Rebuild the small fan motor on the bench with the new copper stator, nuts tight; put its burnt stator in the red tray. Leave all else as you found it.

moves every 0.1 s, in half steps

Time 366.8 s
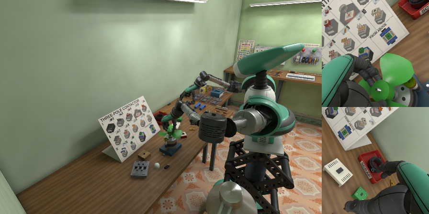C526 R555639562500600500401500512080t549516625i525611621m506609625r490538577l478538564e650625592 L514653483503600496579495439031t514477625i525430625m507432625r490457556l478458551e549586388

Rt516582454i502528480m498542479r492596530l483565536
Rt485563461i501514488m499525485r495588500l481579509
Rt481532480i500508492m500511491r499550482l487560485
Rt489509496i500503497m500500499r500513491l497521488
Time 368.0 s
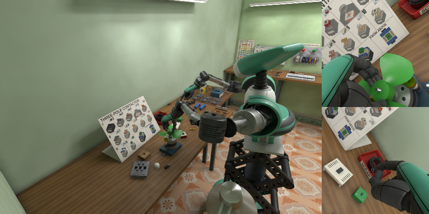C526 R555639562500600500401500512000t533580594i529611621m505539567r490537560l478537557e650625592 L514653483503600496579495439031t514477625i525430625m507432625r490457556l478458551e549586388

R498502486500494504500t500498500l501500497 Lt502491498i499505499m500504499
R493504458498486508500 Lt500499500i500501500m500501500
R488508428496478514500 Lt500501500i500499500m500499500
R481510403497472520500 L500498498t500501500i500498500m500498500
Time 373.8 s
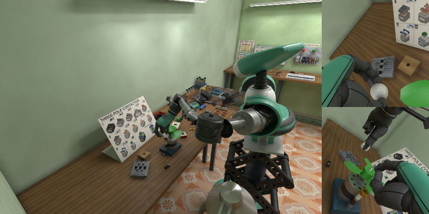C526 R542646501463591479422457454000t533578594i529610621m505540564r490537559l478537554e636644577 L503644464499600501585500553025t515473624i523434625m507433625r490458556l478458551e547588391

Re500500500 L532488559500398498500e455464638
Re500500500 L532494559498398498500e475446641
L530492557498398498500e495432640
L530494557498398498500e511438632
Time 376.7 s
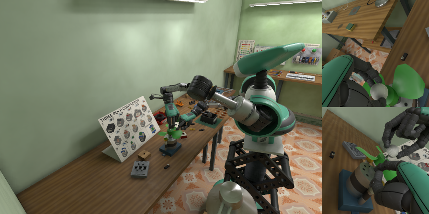C526 R535663497463591480420458457000t533578594i529610621m505540564r490537559l478537554e635651571 L514645484501600500472501596025t515473624i523434625m507433625r490458556l478458551e547568442

L502514500
L502514500
L500510498
hold
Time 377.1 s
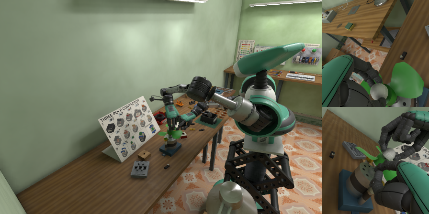C526 R535663497463591480420458457000t533578594i529610621m505540564r490537559l478537554e635651571 L514648484501600499472501596025t515473624i523434625m507433625r490458556l478458551e547569442

hold
R500500500
Lt499490498i500505499r499499500
L502504500t500486496i500507498m499507498
L500508500
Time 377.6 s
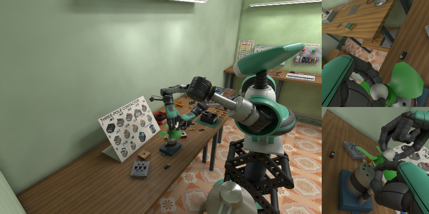C526 R535664497463591480420458457000t533578594i529610621m505540564r490537559l478537554e635651571 L514648483501600499472501596024t514473624i524435625m506433625r490457556l478458551e547569442

L500506500t501485496
Lm500508498
hold
hold
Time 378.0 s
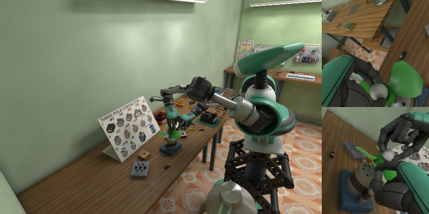C526 R535664497463591480420458457000t533578594i529610621m505540564r490537559l478537554e635651571 L514649483501600499472501596023t514473624i524436625m506433625r489457556l478458551e546570442

hold
L500502500500546500500e512476496
L500502500500592500500
L502502498500614500500e506470456
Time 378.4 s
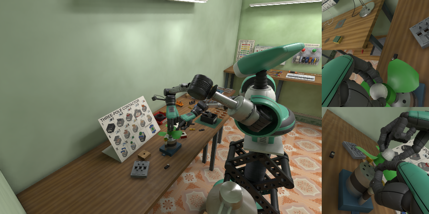C526 R535664497463591480420458457000t533578594i529610621m505540564r490537559l478537554e635651571 L514649484501600499502501600023t515473624i524436625m506434625r489457556l478458551e548566441

L502502498500616500500e489496424
L500502498500616500500e481516405
L498502500502616500500e482526395
L500502500502616500500e490530386
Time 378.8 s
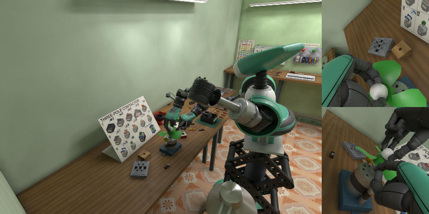C526 R535663497463591480420458457000t533578594i529610621m505540564r490537559l478537554e635651571 L514649484501600499568500574023t515473624i524436625m506434625r489457556l478458551e546567423

L500502498500618500500e498540380
L500502498500618500500
L500502498502616500500e516562379
L500502498502616500500
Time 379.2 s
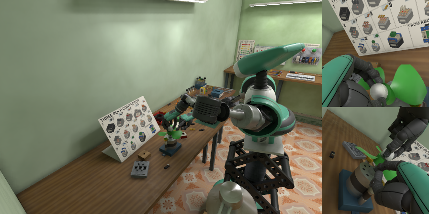C526 R535663497463591480420458457000t533578594i529610621m505540564r490537559l478537554e635651571 L514649484502600499599498489023t515473624i524436625m506434625r489457556l478458551e547576399

L498500496502614500500
L498500498502604502500e530530431
L498500498502594500500
L498500498502588500500
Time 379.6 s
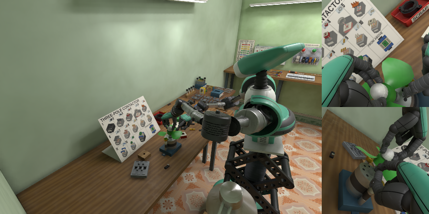C526 R535663497463591480420458457000t533578594i529610621m505540564r490537559l478537554e635651571 L515649484501600498566498425023t516473624i524436625m506434625r489457556l478458551e552584385

L498500500502586500500e500536486
Re500500502 L498500500502586500500e490546500
L498500500502592498500e481556517
L498500500502598498500
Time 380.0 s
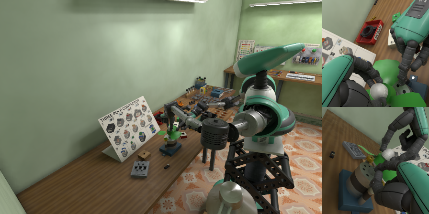C526 R535664497463591480420458457000t533578594i529610621m505540564r490537559l478537554e635651571 L514649484500600499509499400023t516473624i524436625m506434625r489457556l478458551e550592385

L498500500502606498500
L498498500502612500500
L498498500502616500500
L500500500500616498500
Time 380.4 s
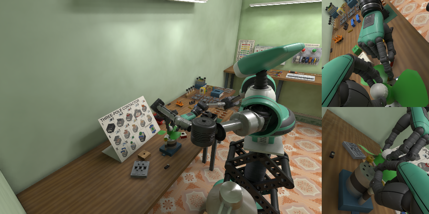C526 R535663497463591480420458457000t533578594i529610621m505540564r490537559l478537554e635651571 L514649483500600500437500423023t516473624i525436625m506434625r489457556l478458551e542597399

L500500502500616498500e472498609
L500500502500618500500
L500500500500618500500e488486608
L500500500498616500500
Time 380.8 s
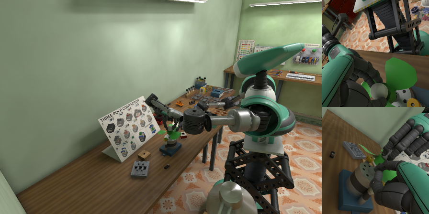C526 R535664497463591480420458457000t533578594i529610621m505540564r490537559l478537554e635651571 L514649484501600501400501495023t516473624i525436625m506434625r489457556l478458551e538596421

L500500500498616502500t498486497i498506499m500508497e503472582
Ri500499500 L502500500498616502500e510448566
L500498498498596500500e512446548
L500500498498554500500
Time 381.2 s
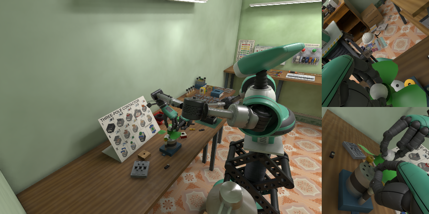C526 R535663497463591480420458457000t533578594i529609621m505540564r490537559l478537554e635651571 L514649484501600500425500566023t515473625i524436625m506434625r489457556l478458551e539588434

Ri499500500 L500500500
hold
hold
L502500500500496500500t500492498i500503499m500504498
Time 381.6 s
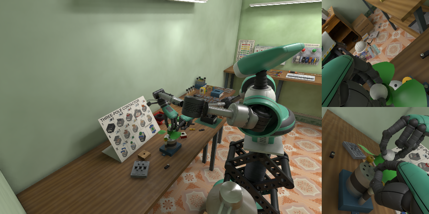C526 R535664497463591480420458457000t533578594i529609621m505540564r490537559l478537554e635651571 L514649484501600500430501572023t514473625i524436625m506434625r489457556l478458551e539587435

L504498498500486500500t500499500i500501500m500501500
L504498498500456500500t500501500i500499500m500499500
Ri500501500 L502498498500422500500t500501500i500498500m500498500e495506472
L500498500500398500500t500501500i500497500m500498500
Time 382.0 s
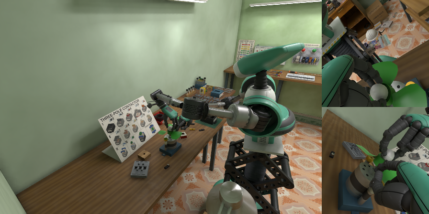C526 R535664497463591480420458457000t533578594i528610621m505540564r490537559l478537554e635651571 L515649483500600500412500548027t514475625i524435626m506432626r489457556l478458551e539589432

L500498500502390500500t500502500i500497500m500497500
L500500498502386498500t500505500i499494500m500495500r500502502l500501501e501502414
L500498498502386498500t501503500m500497500r500501504l501502505
L500496498500384500500i500497500r501503505l500502504e518492393
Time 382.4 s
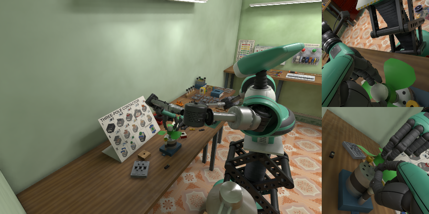C526 R535663497463591480420458457000t533578594i529610621m505540564r490537559l478537554e635651571 L514649483500600500405500470036t514479625i523429626m506428626r490459558l478459552e539589416

L500498500500384500500r500501506l500500504
L500498500502384500500l500501504e534488393
L500498498502386500500r500499503l501501504
L502498498502392500500r500500502
